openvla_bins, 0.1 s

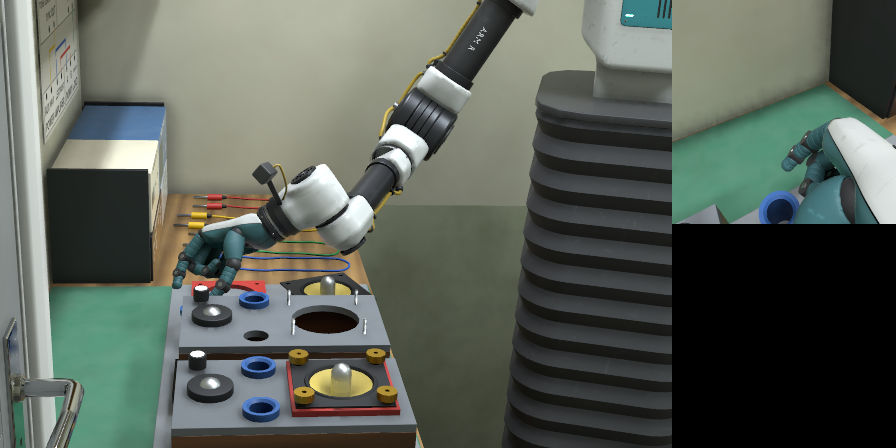R -203 92 1510, -45 86 -25, -78 -24 58, 38, tips 15 11 124, 15 83 125, 7 44 74, -10 41 66, -21 39 59. Base. Camera 697, 4 -94 -34

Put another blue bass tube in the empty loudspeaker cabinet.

127 131 129 128 128 128 101 128 128 128 128 128 128 128 128 128 128 128 128 128 128 128 128 128 128
